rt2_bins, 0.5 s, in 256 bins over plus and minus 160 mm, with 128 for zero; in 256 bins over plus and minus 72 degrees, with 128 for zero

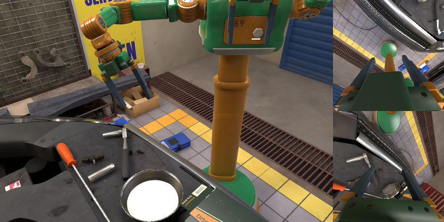R 321 -331 978, 9 39 -91, 3 92 40, 80. L 279 -19 1141, 0 0 -100, 0 -100 0, 80. Camera 941 -138 1372, -81 -13 -57, -12 99 -5

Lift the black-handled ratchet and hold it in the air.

0 162 120 92 104 134 149 0 128 128 128 128 128 128 0
